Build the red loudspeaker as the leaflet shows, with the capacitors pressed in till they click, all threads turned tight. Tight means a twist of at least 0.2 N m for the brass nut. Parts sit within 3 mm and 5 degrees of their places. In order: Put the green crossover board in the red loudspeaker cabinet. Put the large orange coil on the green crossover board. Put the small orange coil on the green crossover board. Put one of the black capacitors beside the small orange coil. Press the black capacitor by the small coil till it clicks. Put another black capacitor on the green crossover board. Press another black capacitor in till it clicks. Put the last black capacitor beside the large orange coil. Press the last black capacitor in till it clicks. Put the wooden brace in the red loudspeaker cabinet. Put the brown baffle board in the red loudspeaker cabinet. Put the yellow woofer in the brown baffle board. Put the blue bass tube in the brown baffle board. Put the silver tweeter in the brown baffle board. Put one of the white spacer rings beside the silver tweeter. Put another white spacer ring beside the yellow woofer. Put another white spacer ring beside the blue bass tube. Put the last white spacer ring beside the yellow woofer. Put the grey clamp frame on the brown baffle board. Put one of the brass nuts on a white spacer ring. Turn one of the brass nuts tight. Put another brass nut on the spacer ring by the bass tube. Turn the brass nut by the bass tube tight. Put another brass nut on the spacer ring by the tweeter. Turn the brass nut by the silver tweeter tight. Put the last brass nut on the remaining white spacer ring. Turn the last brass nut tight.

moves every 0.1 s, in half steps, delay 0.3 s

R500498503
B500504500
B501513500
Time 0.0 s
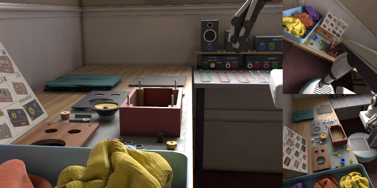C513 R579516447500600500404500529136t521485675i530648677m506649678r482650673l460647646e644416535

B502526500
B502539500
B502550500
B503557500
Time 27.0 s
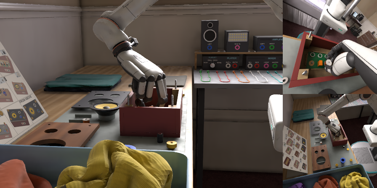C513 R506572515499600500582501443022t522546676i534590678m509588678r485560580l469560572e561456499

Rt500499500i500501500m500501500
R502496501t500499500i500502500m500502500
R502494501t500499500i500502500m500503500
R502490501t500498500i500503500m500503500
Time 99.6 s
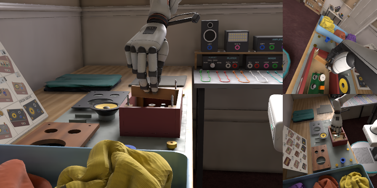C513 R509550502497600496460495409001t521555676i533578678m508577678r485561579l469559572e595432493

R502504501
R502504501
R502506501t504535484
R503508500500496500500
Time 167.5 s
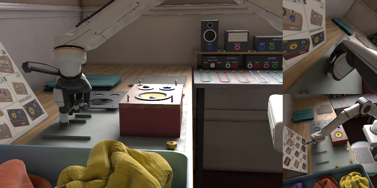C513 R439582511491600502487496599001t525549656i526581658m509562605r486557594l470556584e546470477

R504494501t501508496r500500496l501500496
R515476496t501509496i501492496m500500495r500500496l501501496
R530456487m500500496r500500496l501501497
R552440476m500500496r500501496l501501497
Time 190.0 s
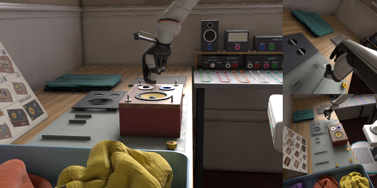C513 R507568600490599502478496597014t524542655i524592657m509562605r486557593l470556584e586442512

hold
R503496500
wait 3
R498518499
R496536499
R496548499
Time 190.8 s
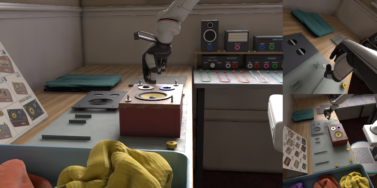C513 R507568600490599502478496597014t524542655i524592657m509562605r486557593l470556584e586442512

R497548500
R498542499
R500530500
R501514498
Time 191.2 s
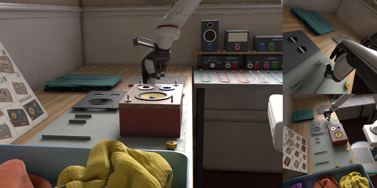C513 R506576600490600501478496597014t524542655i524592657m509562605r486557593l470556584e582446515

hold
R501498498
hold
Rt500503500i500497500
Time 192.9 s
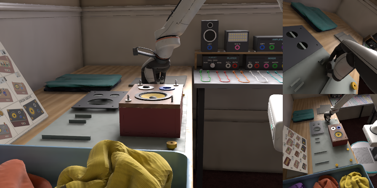C513 R506582600490599502478496597002t524547655i526580657m509562603r486557592l470556583e580448517

R501440498t501506498i501495499m500500496r500501496
R501420498m500500496r500501496l500501497
R502418497i501496498m500500496r500501496l500501497
R502428491498502499500i501495497m500500496l500501497
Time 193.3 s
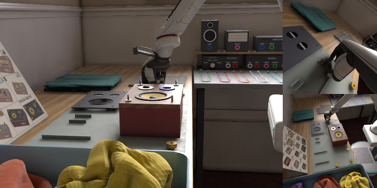C513 R506578601490599502478496597002t524547655i526580657m509562598r486557587l470557578e583445515

R504448478t502507497i501494496m500501496r499501497l500501497
R507462450500504500500m500501497r499502498
R511470421500508500500t502508497i501493497m500501497r499502498l500501498
R513476405500510500500m500501498r500502498
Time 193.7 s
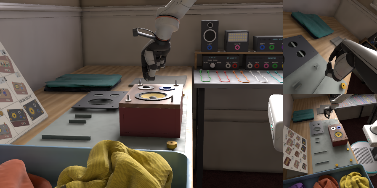C513 R507562599490599502479496598002t524548655i526580657m509562593r486558583l470558574e588440508

R515482399498512499500t501509496i501492496r500502498
R515486396498512499500
R515488396498510499500
R516488395497510498500
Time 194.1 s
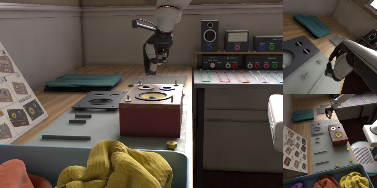C513 R509556582490599503485495599003t525548655i526580658m509564589r486560580l469559572e595433497

R516488395497510498500
R513490395497510498500
R515492396497512498500
R515492396497512498500
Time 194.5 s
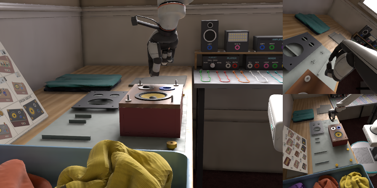C513 R512553559490599504494495600003t524548655i526580658m509564589r486561579l469559572e602429487

R515492396498510499500
R515492396497510498500
R512492397496510499500
R513494398496510499500
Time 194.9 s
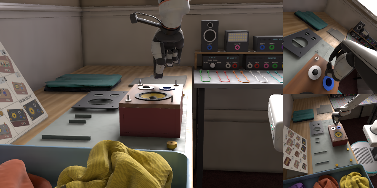C513 R515551537491599505503495600003t524548655i526580658m509564589r486561579l469559572e607428480

R513494398497510498500
R513496395497510498500
R512498397496512499500
R513502402496510499500
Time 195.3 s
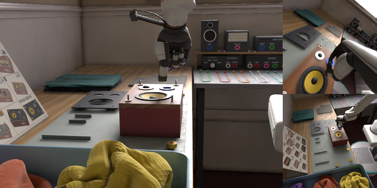C513 R518549514491599506511495599003t524548655i526580658m509564589r486561579l469559572e610427476

R511504414497508498500
R508510432497508498500
R504516454
R504512478497502500500
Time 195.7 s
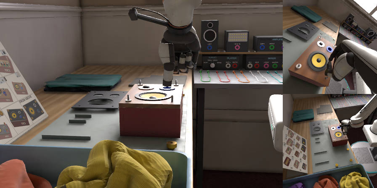C513 R521549492492599506519495598003t524548655i526580658m509564589r486561579l469559572e607428473

hold
Rt501508496i501493496
Rt501505497i501495497
Rt501505498i501496498m500500501r500500501l500500501
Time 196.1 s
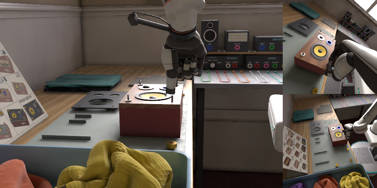C513 R522551483492599506522496597003t524548655i526580658m509564589r486561579l469559572e605428471

R499500502498500499500m500500502l501499502
Rt501506497i501494497
R500504503t501507497m501500500l501500500
R502506501m500500499r499500499l500501499
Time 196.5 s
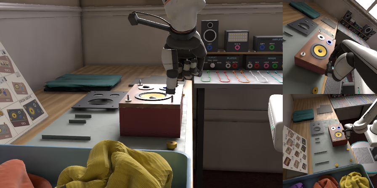C513 R522551483492600505522497597003t524548655i526580658m509564590r486561580l469559573e605428471

R502504501
R502502501
Rm500500499r500501499
R502502501
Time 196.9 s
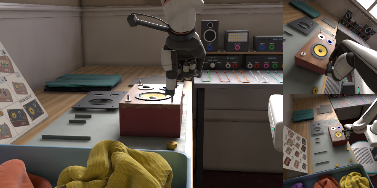C513 R522552483493600505522497597003t524548655i526580658m509564590r486561580l469559573e604428471

hold
R502502501
hold
R502502501
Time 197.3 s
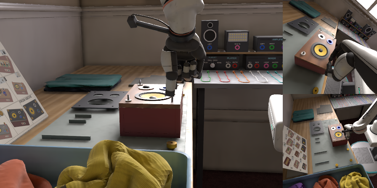C513 R522553483493600505522497597003t524548655i526580658m509564589r486561580l469559572e604429471

R502504501
R502506501
R502508501
R502510501
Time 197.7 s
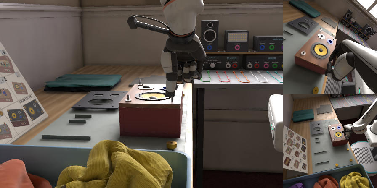C513 R522554483493600505522497597003t524548655i526580658m509564589r486561580l469559572e603429471

R502510501
R502508501
R502508501
R502506501
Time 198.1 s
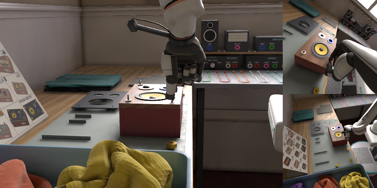C513 R522556483493600505522497597003t524548655i526580658m509564589r486561580l469559572e602429470

hold
hold
hold
hold
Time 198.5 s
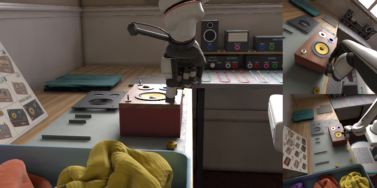C513 R522557483493600505522497597003t524548655i526580658m509564589r486561580l469559572e601429470

R500498503
hold
R500500503
hold
Rt502508497i501493497
Rt502509496i501492496
hold
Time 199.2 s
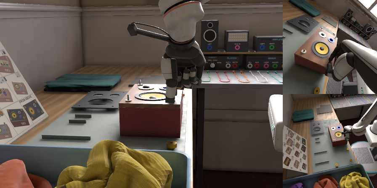C513 R522557483493600505522497597003t524548655i526580658m509564589r486561580l469559572e601429470

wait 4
R500498503t501504498i501496498
R500496503t500499500i500501500
hold
R502496501t500498500i499502500
Rt500495500i499508500m500499506r500497504l501498503
R500492503500498500500t500495500i499509499m500499508r500498504l500498504
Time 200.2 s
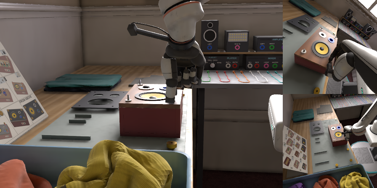C513 R522557483493600505522497597003t524547655i526580657m509564589r486561580l469559572e601429470

R493474517500492500500t500498500m500499508r500497509l501497508
R483456533500486500500m500500509r500500506l500499505
R473454550498478499500m500500508r500499504l501500503
R466462559500472497500m500499505r500500503l501500502
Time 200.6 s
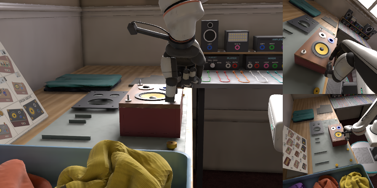C513 R521556484493600505521497598011t524543655i525588657m509563596r486559583l469557576e603429471

R470478555501474498500m499500503r500500503l501500502
R479492539500482500500i500499500r500500503l500500502
R490500520502490501500r500500503l500500502
Rm500500501r500499502
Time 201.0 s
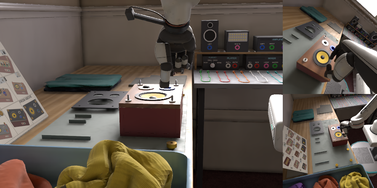C513 R514547496494600502501498600011t524543655i525590657m509562604r486558590l469556581e609427475

R502500501502500501500r500499502l501499502
hold
hold
Ri500501500
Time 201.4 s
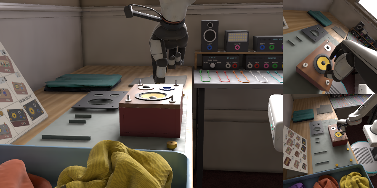C513 R513547498494600503497497600011t524543655i525590657m509562605r486557594l469556584e609427475

Rt500493507i499513504m500502506r500500501
Rt500465519i498532507m498517531r499504521l501499507
Rt497432513i500567501m496563552r496536555l498510541
Rt496419489i505572490m497600540r491591559l491558563
Rt497442479i506555484m499596512r496619525l485614530
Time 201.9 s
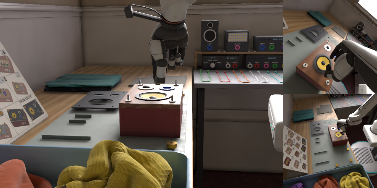C513 R513547498494600503497497600048t524522670i523613663m508570627r486558607l470554589e609427475

Rt498470479i505529486m501557493r501587496l487608493
Rt501489489m501526491l492565468
Rm500512494r502513492l501517484
Ri501501500l502507491
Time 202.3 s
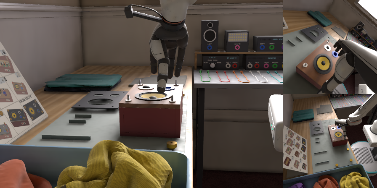C513 R513547498493600503497497600136t520449651i529683648m505676653r481677649l455669629e609427475

R499498504500498500500t500502501i501497503m500499503r500500502l504497504
R488494523500490500500t500509505i500491509m500491510r500491510l503491510
R475490544498480499500t500511511i500488512m500489512r500489512l503488513
R464488563500470497500t500513512i500489512m500488512r500488511l502495506
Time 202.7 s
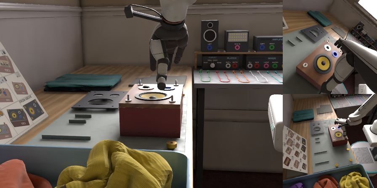C513 R513547499494600503496497600136t521448649i530684648m505684649r482684644l457677619e609427475

R458490573501464498500t500511509i500490510m500495505r500495505l501497502
R456492577501464498500t500503503i500495505m500494505r500495505
R455494578501464498500i500496503
R455494578503464500500t500498499r500497502
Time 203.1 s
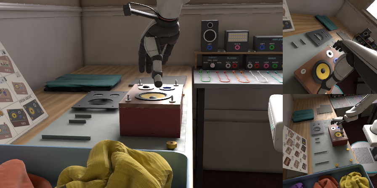C513 R504545513496600501472498596136t521464663i530669663m506671664r482671658l460664632e610427477

R456492577503464500500t500500499
R456494577503464500500t500502500
R456494577503464502500
R458496573503466502500t500501501i500498501m500499500
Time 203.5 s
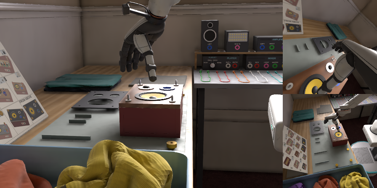C513 R495544528499600500449500586136t522463663i530667665m506667666r482668661l460664633e605428481

R460496570504468501500t500502501i500499500m500500499l500499502
R463496567504470501500i500500499m501500500
R465496561503472502500t500501500i500501499m500501500l500501500
R470500555502474501500
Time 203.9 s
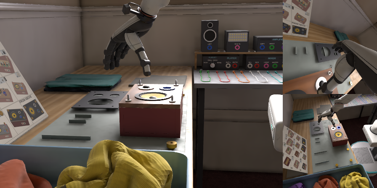C513 R486544544500600501428500569136t521465664i530665666m506667666r482668661l460664633e597431488

R471502553502476501500
R469506552502476504500
R469508552502476504500
R467516558502474501500
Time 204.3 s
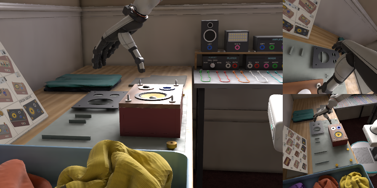C513 R478545556501600502415500552136t521466664i530667665m506668666r482668661l461663634e590435496

R465524561502470501500
R461540566503468502500
R461552566503468502500
R467570555502474504500
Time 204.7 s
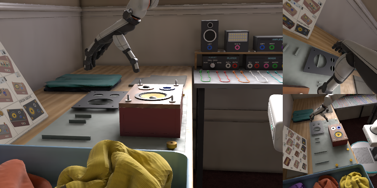C513 R470550571501600504405500531136t521466664i530667665m506668666r482668661l461663634e581442506

R476578539502482504500
R487570520502490504500
R494552508500496503500
R499528502
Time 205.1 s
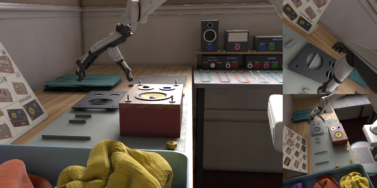C513 R464563581501600506401500514136t521466664i530667665m506668666r482668661l461663634e571456519

hold
hold
hold
hold
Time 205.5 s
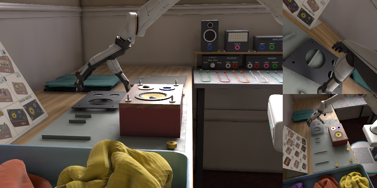C513 R463571582500600506401499512136t521466664i530667665m506668666r482668661l461663634e569460521

hold
hold
R501496496
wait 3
R502516501
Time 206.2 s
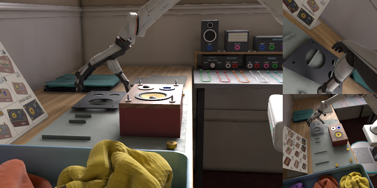C513 R463571582500600506401499512136t521466664i530667665m506668666r482668661l461663634e569460521

R502532501
R502538501
R502528501
R503514500
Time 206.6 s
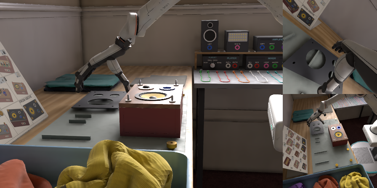C513 R463573582500600506401499512136t521466664i530667665m506668666r482668661l461663634e568462522

hold
hold
hold
hold
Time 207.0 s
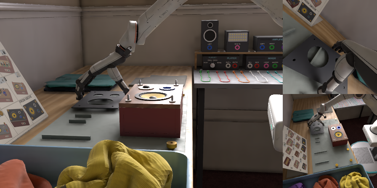C513 R463579582500600506401499512136t521466664i530667665m506668666r482668661l461663634e567464523

Rt500505503i500496503m500495504r500495504l499494505
hold
Rt500504503i500496503m500494504r500495504l500494505
Rt500502502i500496504m500494504r500495504l500494504
Ri500496503m500495503r500495504l500491506
Ri500495504m500500499r500494504l500491506
